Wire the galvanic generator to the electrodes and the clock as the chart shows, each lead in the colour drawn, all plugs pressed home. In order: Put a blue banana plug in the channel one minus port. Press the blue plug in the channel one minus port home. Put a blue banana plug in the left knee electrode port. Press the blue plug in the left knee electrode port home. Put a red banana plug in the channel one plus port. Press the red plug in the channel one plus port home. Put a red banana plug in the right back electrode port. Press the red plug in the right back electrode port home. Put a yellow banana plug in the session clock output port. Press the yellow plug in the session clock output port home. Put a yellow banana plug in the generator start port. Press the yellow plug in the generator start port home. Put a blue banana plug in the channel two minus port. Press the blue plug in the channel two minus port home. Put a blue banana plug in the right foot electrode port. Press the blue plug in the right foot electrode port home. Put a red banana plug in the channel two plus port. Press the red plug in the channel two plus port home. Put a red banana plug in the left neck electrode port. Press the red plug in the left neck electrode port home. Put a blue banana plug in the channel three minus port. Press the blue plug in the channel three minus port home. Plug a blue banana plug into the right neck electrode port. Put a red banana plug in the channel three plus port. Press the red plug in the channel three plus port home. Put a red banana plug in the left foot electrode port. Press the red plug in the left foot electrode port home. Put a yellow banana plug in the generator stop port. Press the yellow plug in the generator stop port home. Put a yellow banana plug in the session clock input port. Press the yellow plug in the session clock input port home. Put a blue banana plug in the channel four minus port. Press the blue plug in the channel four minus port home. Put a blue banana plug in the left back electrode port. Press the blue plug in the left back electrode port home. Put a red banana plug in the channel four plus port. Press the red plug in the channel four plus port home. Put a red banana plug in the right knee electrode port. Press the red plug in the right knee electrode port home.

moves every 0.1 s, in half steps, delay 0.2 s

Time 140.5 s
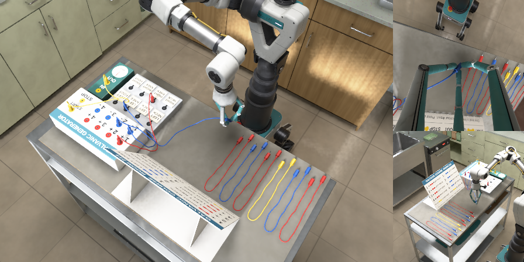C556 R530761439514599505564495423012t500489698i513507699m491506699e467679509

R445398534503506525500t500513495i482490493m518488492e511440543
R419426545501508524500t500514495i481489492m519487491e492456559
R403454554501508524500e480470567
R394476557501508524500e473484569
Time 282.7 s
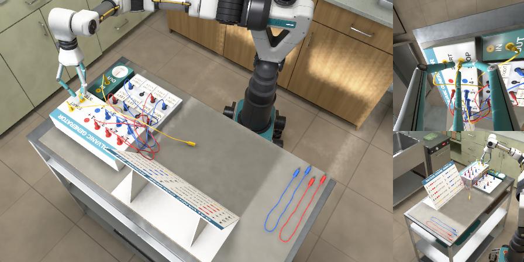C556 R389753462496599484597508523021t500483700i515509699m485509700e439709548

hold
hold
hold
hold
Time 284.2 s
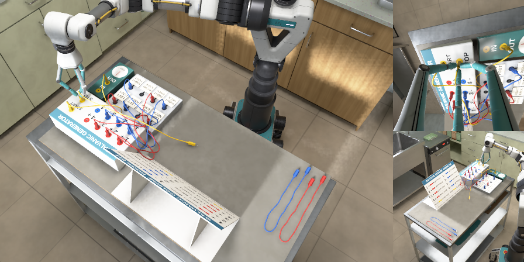C556 R389753462496599488597507523009t500489699i510506699m491505699e439708547

Rt500505500i495497500m504497500
Rt500501499m500500499
Rt500504499i496498499m505497498
Rt500509497i491494496m511493496
R502506501t500508498i493496497m509494497
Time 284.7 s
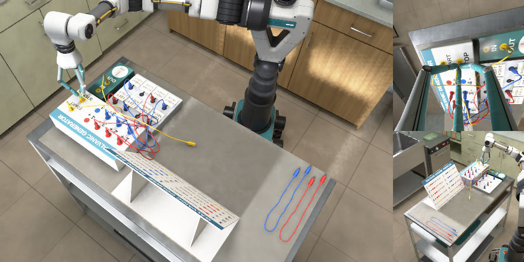C556 R389753462496599488597507523004t500491700i506504700m492505700e439708547

R502518501
R502530501
R502542501t500508497i493496497m510494496
R499544502i492495497m511494496
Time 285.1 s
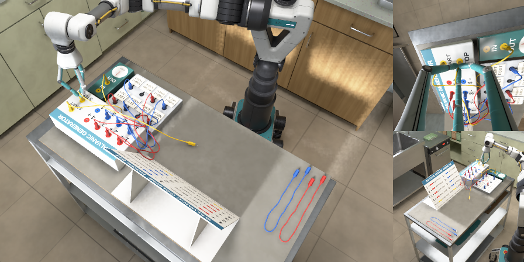C556 R389753462496599487597507523002t500492700i506504699m493504700e439708547

R500536500t500509497i491495497m511494496
hold
R497534501
hold
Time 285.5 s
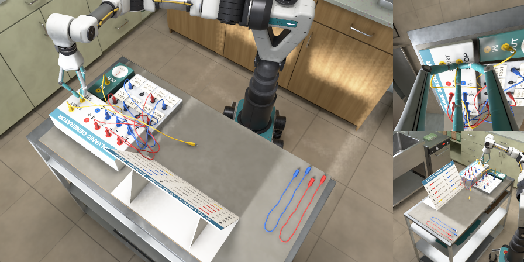C556 R390755462495599487597508523002t500491700i506502697m494503699e439709547

hold
hold
R497522501t500508497i493497499m509495497
R499510502t500501499i499500501m502499499
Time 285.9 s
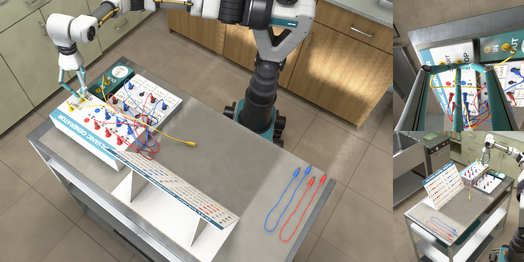C556 R390755462495599486597508523002t500491700i506503697m494503699e439709547

R499504502t500494500i506505502m494504500
R502498501t500491500i509506502m492505500
R502494501t500491501i511507503m492505501
R504488501t500496500i510505502
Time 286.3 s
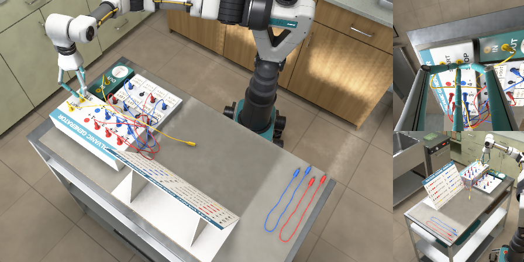C556 R389755462496599487597507523005t500490699i506503697m492504699e439709547

R506466502i502501500m498501500
R507444503t500501500i499499500
R509416499500502500500
R514398497501504498500e501456464
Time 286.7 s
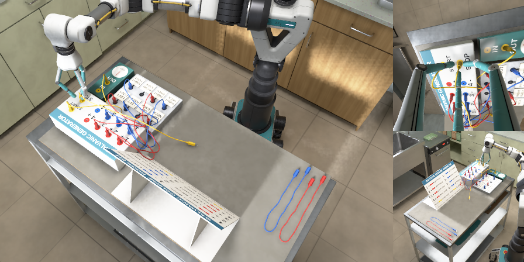C556 R389753462496599488597507523024t500482699i517510700m485509699e439708546

R535390488504508495500
R558396478507512494500
R589422466507514494500
R607452459507514494500
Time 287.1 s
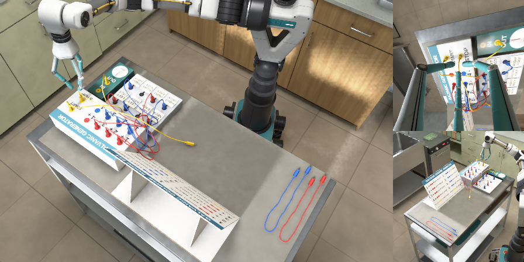C556 R391738461497599488598505521023t500483700i515509700m485509699e439702542

R619480455507514492500
R622494452507514492500e503478475
R625502451508514490500
R625502451507514492500
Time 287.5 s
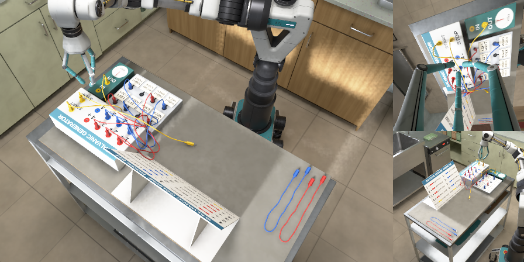C556 R408728455500600492599501513023t500483700i515509700m484509699e440697537

R626502453507516492500
R624504453507516492500
R624504453506516491500e509470461
R624504453506514491500
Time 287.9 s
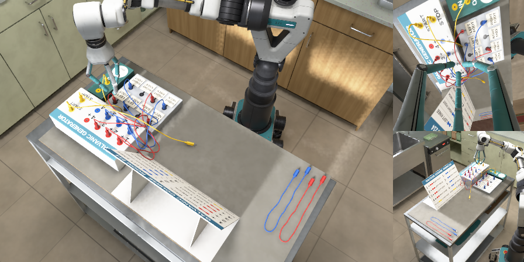C556 R429729446503600497600497504023t500483700i515509700m484509699e441693532

R624502453507514492500
R624502453507514492500
R625504451507514492500e520466439
R624504453507516494500e524464441
